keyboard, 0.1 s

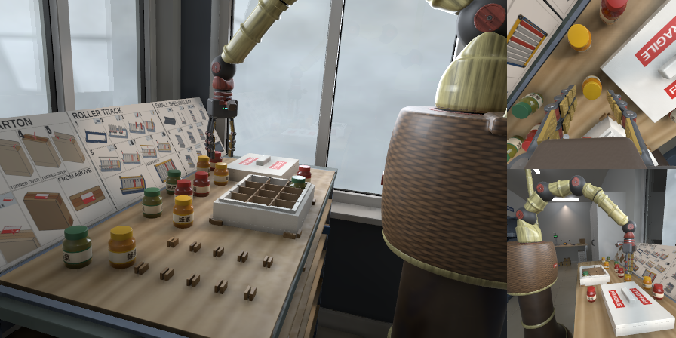R -96 269 1227, 0 100 0, 89 0 46, 60. Base. Camera 395, 1 26 97, 100 -6 0

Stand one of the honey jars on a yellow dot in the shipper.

> d1 f9
